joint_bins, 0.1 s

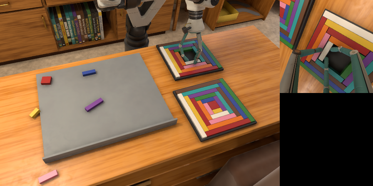R joints 145 3 -105 111 -78 71 105, 458 126 26, 33 -1 -94, -94 3 -33, 33, tips 0 -23 199, 20 11 199, -20 12 200. Torso joints 134. Base. Camera 1135 -414 776, -58 24 -78, 33 94 4

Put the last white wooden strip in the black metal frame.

129 128 127 128 128 127 127 48 128 128 128 128 128 128 128 128 128 128 128 128 128
